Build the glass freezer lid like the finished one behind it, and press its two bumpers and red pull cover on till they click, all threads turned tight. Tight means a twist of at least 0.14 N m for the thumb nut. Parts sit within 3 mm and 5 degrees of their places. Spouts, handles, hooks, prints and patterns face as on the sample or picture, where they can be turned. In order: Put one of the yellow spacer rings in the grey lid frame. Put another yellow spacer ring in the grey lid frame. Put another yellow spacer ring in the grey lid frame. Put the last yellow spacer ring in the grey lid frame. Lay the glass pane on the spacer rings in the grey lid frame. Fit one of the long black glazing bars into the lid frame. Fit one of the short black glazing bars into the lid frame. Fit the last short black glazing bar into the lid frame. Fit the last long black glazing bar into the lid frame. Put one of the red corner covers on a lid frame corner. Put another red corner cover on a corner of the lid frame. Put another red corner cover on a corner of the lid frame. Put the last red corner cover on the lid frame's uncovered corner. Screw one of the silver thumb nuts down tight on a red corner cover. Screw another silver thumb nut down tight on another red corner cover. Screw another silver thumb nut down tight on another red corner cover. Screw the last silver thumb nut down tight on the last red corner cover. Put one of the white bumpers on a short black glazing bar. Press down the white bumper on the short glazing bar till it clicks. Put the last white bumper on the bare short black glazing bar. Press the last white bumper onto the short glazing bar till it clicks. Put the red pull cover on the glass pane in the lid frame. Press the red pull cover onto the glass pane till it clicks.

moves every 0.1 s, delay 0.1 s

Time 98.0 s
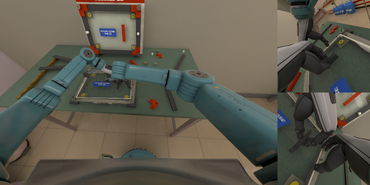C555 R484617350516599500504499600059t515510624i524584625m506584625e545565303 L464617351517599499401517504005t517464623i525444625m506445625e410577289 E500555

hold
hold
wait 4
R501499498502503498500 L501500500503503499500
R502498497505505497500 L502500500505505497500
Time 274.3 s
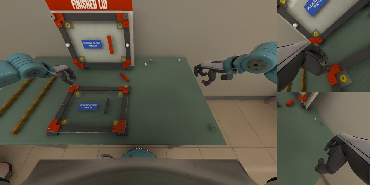C555 R577593336500600500467500594018t517524606i517571608m506544574e631551258 L394607342500600500515500401018t514469624i524436625m506437625e368544252 E500555

L492513498
hold
hold
hold
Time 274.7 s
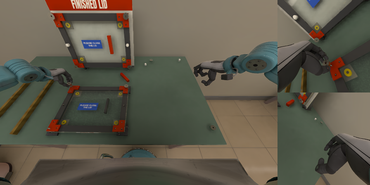C555 R577593336500600500467500594018t517524606i517571608m506544574e631551258 L390611342500600500515500401018t514469624i524437625m506437625e367544252 E500555

L501501500
L502503499
L502504498t503487497i499507498
L501505499
L500506500
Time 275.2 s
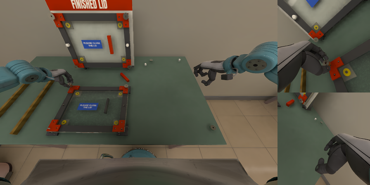C555 R577593336500600500467500594018t517524606i517571608m506544574e631551258 L391612341499600500515500401017t514469624i524436625m506437625e368545252 E500555

L500506500
L500506500
L500506500
L501506499
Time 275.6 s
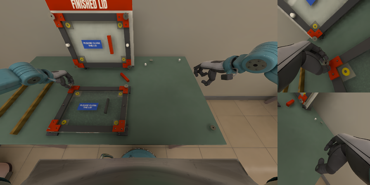C555 R577593336500600500467500594018t517524606i517571608m506544574e631551258 L391614342500600500515501401017t515469624i524436625m506437625e368545252 E500555

L500500500
hold
hold
hold
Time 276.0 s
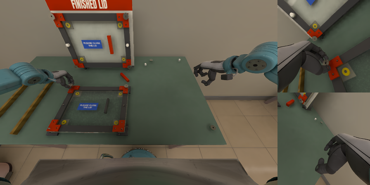C555 R577593336500600500467500594018t517524606i517571608m506544574e631551258 L391614342500600500515500401017t515469624i524436625m506437625e368545252 E500555

hold
hold
L501501499500511500500
L501501499500522500500
L500501499499529500500
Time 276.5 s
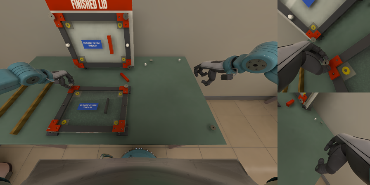C555 R577593336500600500467500594018t517524606i517571608m506544574e631551258 L391614341500600500500500400017t515469624i524436625m506437625e367545251 E500555

L500501499499532500500t502489497
L500501499500525500500t501495499i499504499m500503499
L500501499501512500500t500501500i500501500m500501500
Lt500501500i500499500m500499500
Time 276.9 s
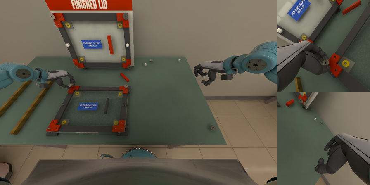C555 R577593336500600500467500594018t517524606i517571608m506544574e631551257 L391614341500600501467501406019t515470625i524436626m506436625e368545252 E500555

Lt500502500i500498500m500498500
L500501500499500500500t500502500i500498500m500498500
L500501500
hold
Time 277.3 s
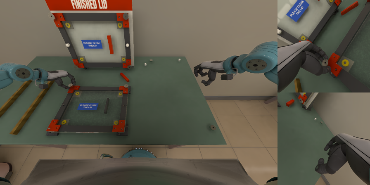C555 R577593336500600500467500594018t517524606i517571608m506544574e631551258 L391615341500600500467500406023t514472625i525433626m506434625e368545252 E500555

Lt500499500i500501500
L497500508t501505500i500496500m500495500
L492500520m500494500
L496500526i499497500m500497500
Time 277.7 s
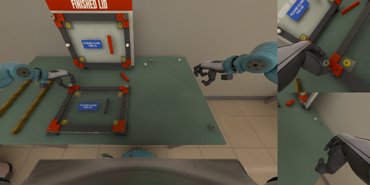C555 R577593337500600500467500594018t517524606i517571608m506544574e631551258 L389615345500600500467500406032t515477625i525431626m506430625e369546255 E500555

L506500524
L516500514t501498499
L522499503t503497499
L520500490
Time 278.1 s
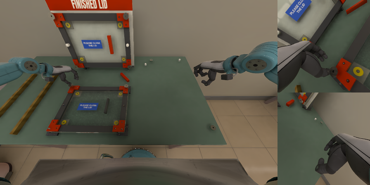C555 R577593336500600500467501594018t517524606i517571608m506544574e631551257 L393614351500600500466500406029t511474623i524430626m506429625e371547261 E500555

L511501479500498499500t506502501
L496502477500496500500t504505502
L483502483499495500500t502507502
L478501496499495500500t499507501
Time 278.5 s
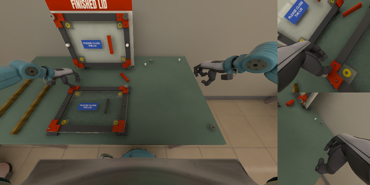C555 R577593337500600500467500594018t517524606i517571608m506544574e631551258 L394615344500600500470500404031t521475624i524430626m506429625e369546255 E500555

L478501509500495500500t496505500e501497504
L488500518500494500500t495500500
L501499522500494500500t495497500
L513499516501494500500t497495500
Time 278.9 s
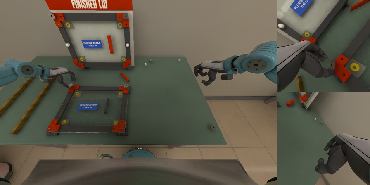C555 R577593336500600500467500594018t517524606i517571608m506544574e631551257 L389615350500600499478499402039t513483625i524430626m506429625e370545259 E500555

L521499506501495500500t501493499
L520500492500495500500t504494499
L514501481500494500500t509498500
L499502477500493500500t507504501
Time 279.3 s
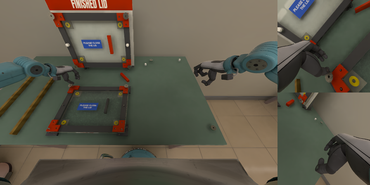C555 R577593336500600500467501594018t517524606i517571608m506544574e631551257 L395614350500600501484501401026t512470623i524430626m506429625e371545260 E500555

L485502481499494500500t504507502
L478502493499494500500t500507502
L476502506500494500500t496506501
L482502515500494500500t492502500
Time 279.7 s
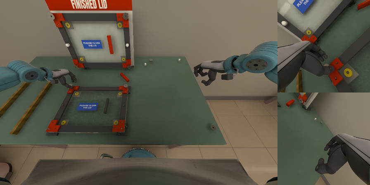C555 R577593336500600500467500594018t517524606i517571608m506544574e630551258 L389615345500600500494500400040t524485625i524430626m506429625e368545255 E500555

L495501522501495500500t492494499
L511500519501495500500t495491499
L521499509501494500500t500491499
L521499495500494500500t504493500
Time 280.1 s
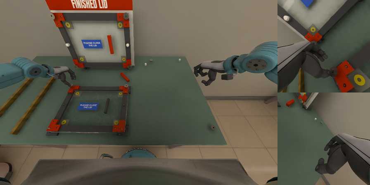C555 R577593336500600500467501594018t517524606i517571608m506544574e631551257 L390615351500600500502500400033t506477624i524430626m506429625e371546260 E500555

L517499484500494500500t509496500
L503501478499494500500t508503501
L488502479500494500500t504507501
L479502490500494500500t500508502
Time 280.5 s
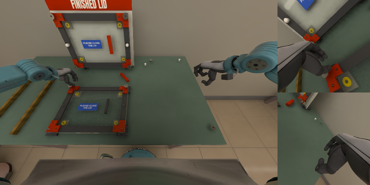C555 R577593336500600500467500594018t517524606i517571608m506544574e631551258 L393615345500600500510500401026t522471623i524430626m506429625e369546256 E500555

L475502502500495500500t495507501
L480502513t492504501e503497509
L491501521500499501500e507498517
L508499521t492489499
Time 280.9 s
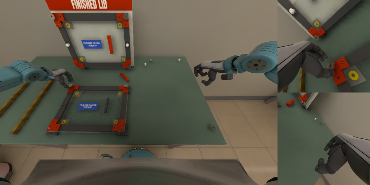C555 R577593336500600500467500594018t517524606i517571608m506544574e631551258 L386616349500600500515500401043t513487625i524430626m506429625e370545258 E500555

L521499512t499487499
L524499499t505489499
L520500486t509495500
L506501479t508503501
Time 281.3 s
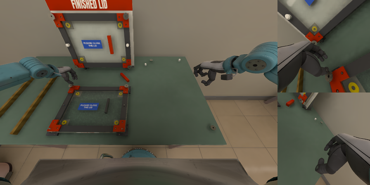C555 R577593336500600500467501594018t517524606i517571608m506544574e631551257 L393615350500600500514500401023t513468623i524430626m506429625e371546260 E500555

L491502478t505507501
L481502486t501509502
L476502495t496510502
L479501494t492507501
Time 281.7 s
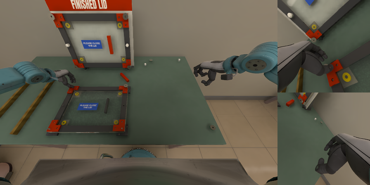C555 R577593337500600500467500594018t517524606i517571608m506544574e630551258 L390615345501600500514500401031t526476624i524430626m506429625e368546255 E500555

L488501484t491500500
L510500484t493497499
L529500493t497497500
L529500509
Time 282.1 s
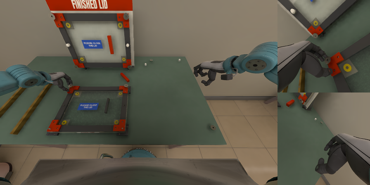C555 R577593337500600500467500594018t517524606i517571608m506544574e631551258 L389616340500600500515500401035t515479625i524429626m506429625e367545250 E500555

L514501520t501498500
L490500517
L471499506
L471500492
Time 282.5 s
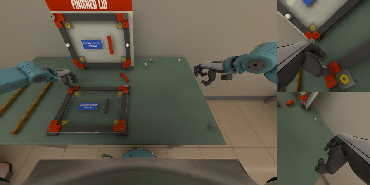C555 R577593337500600500467500594018t517524606i517571608m506544574e631551258 L392616345500600500514500401035t518479625i524430626m506429625e369546256 E500555

L482500480t493495499
L505500483t492492499
L528500494t498498500
L529500509e506501518
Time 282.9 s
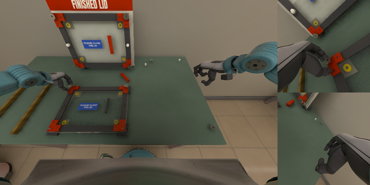C555 R577593337500600500467500594018t517524606i517571608m506544574e631551258 L392616340500600500515500401032t514476624i524429626m506429625e368546251 E500555

L513501520t501501500e508499523
L490500517e504500511
L471500505e498499495
L471499491
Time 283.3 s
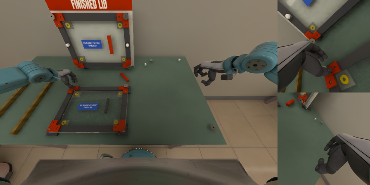C555 R577593336500600500467500594018t517524606i517571608m506544574e631551257 L391616345501600500514500401034t523479625i524430626m506429625e369546256 E500555

L481500480
L501501482t490496500
L527501493t496497500
L529500509t499499500
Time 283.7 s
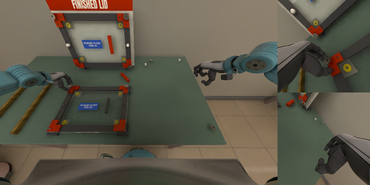C555 R577593337500600500467500594018t517524606i517571608m506544574e631551258 L392616340500600500515500401033t516477625i524429626m506429625e368545251 E500555

L514500520
L490500517
L471500506
L471500491
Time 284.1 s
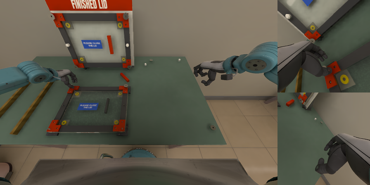C555 R577593337500600500467500594018t517524606i517571608m506544574e631551258 L391616345501600500514500401035t522479625i524430626m506429625e369546256 E500555

L481500480t492497499
L501501482t490496499
L527501493t496498499
L529500508t499500500
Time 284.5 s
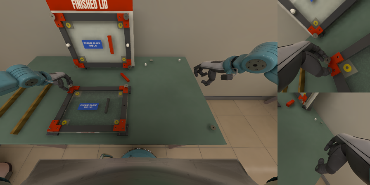C555 R577593337500600500467500594018t517524606i517571608m506544574e631551258 L392616340500600500515500401033t515477624i524429626m506429625e368546251 E500555

L514500520e508499523
L496500514e504498512
L486499497
L486500488
